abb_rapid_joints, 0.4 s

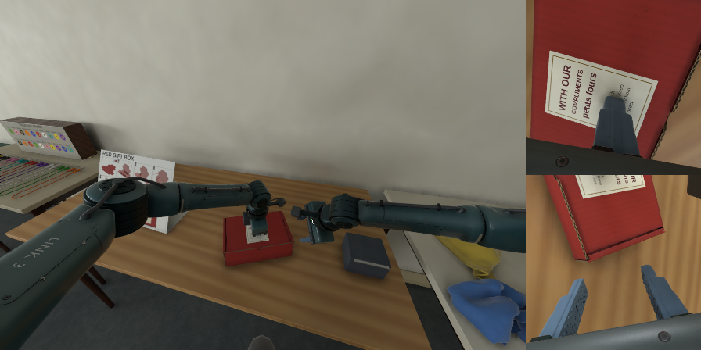R joints 83 47 -102 110 54 -51 -21, 517 -134 927, 49 26 -83, 85 7 52, 60. L joints 84 8 -107 69 78 -68 -14, 552 18 871, 20 3 -98, -96 -18 -21, 0. Torso joints 433. Base. Camera 119 0 1383, 85 0 -53, -1 -100 0
T_ROB_R: MoveAbsJ [82.9,47.0,-101.6,110.0,53.9,-50.9,-21.3], vmax, fine, tool0;
T_ROB_R: g_MoveTo 60.3;
T_ROB_L: MoveAbsJ [83.9,7.9,-106.6,68.8,78.5,-67.9,-13.8], vmax, fine, tool0;
T_ROB_L: g_MoveTo 0.0;
Set_torso [432.9];
Set_base [0.0,0.0,0.0];

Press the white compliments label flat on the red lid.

T_ROB_R: MoveAbsJ [82.9,46.9,-101.6,109.9,53.9,-50.9,-21.4], vmax, fine, tool0;
T_ROB_L: MoveAbsJ [83.9,8.1,-106.5,69.0,78.3,-68.1,-13.8], vmax, fine, tool0;
Set_base [0.2,-0.1,0.0];
